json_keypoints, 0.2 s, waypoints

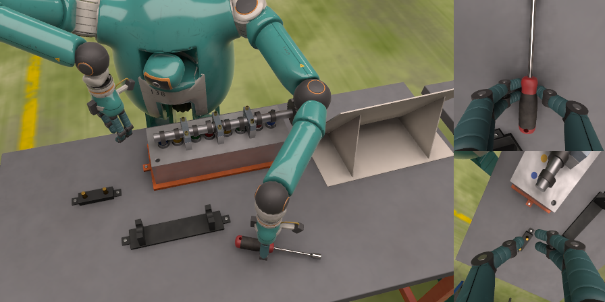R 351 -132 215, 0 0 -100, 69 73 0, 16, tips 0 -17 145, 12 17 147, -12 17 147. L 598 238 19, 0 0 -100, 97 -24 0, 20, tips 0 18 145, 12 -18 146, -12 -19 146. Base. Camera 1049 124 991, -62 2 -78, 5 100 -1
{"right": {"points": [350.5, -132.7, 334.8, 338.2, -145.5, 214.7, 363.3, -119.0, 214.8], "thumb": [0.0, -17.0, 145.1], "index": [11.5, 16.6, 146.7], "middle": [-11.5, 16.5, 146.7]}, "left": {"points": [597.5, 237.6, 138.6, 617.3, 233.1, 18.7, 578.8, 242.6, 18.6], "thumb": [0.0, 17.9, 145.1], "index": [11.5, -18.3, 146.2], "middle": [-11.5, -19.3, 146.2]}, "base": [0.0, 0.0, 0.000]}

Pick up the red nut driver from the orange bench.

{"right": {"points": [352.1, -152.5, 334.8, 344.5, -168.6, 214.7, 360.0, -135.5, 214.8], "thumb": [0.0, -17.1, 145.1], "index": [11.5, 16.5, 146.7], "middle": [-11.5, 15.9, 146.5]}, "left": {"points": [597.5, 237.7, 146.4, 610.1, 234.9, 26.4, 586.1, 240.8, 26.3], "thumb": [0.0, -0.7, 136.9], "index": [11.5, -4.2, 141.2], "middle": [-11.5, -3.8, 140.5]}}
